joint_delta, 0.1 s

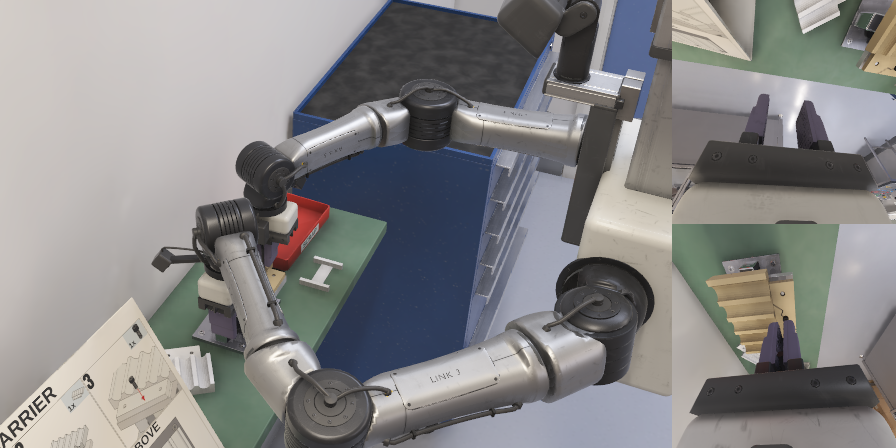R joints 90 -1 -90 61 -89 90 -33, 593 77 162, 0 1 -100, -100 -9 0, 4. L joints 85 50 -74 97 88 -103 46, 546 293 214, 0 0 -100, 0 -100 0, 36. Torso joints 354. Base. Camera 23 1216 1205, 29 -74 -61, -92 -39 3

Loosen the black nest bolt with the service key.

R504495502484503505340496 B500500500
